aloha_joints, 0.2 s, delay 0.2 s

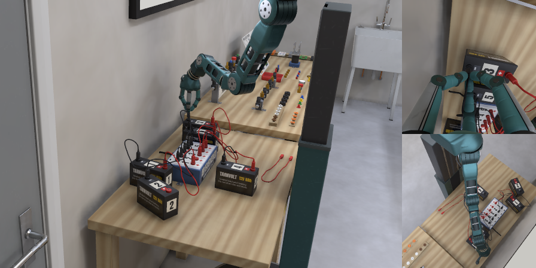R joints 40 21 80 16 -64 155, 466 -293 155, 0 0 -100, -95 30 0, 6, tips 0 -12 152, 9 5 153, -10 6 153. Torso joints 840. Base. Camera -135 1632 888, 25 -89 -39, -95 -29 6
[0.706, 0.368, 1.400, 0.280, -1.126, 2.708, 0.04, 0.000, -0.012, 0.152, 0.009, 0.005, 0.153, -0.010, 0.006, 0.153, 0.840, 0.000, 0.000, 0.000]

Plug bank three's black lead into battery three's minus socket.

[0.706, 0.369, 1.379, 0.283, -1.107, 2.702, 0.00, 0.000, -0.007, 0.153, 0.002, 0.001, 0.153, -0.004, 0.002, 0.152, 0.840, 0.000, 0.000, 0.000]
